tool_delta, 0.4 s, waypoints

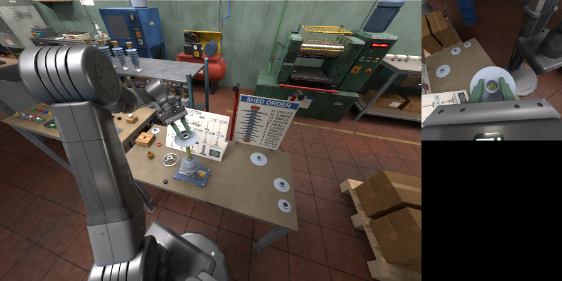R -114 430 468, 50 71 -50, -71 -1 -71, 34. Base. Head -62 45. Camera 763, 0 71 71, 100 0 0

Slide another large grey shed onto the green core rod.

R492501511500499500492 B500500500
